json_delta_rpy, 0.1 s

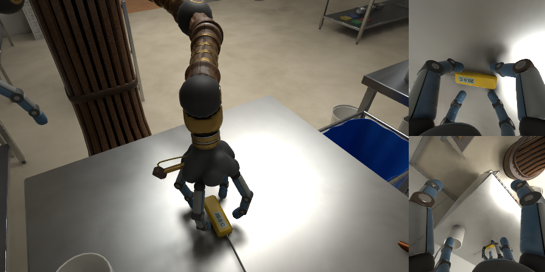R 750 -316 1274, 0 0 -100, 0 100 0, 195, tips 0 -110 179, 109 0 179, 0 109 179, -109 0 179. L 978 76 1048, 24 -2 -97, -75 -64 -17, 88, tips 0 54 178, 54 0 179, 0 -54 179, -54 0 179. Camera 1296 -114 1602, -67 35 -66, 48 88 -2

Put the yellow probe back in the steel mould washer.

{"left": {"position": {"x": 0.1, "y": 0.1, "z": 6.7}, "grip": 0.47}}
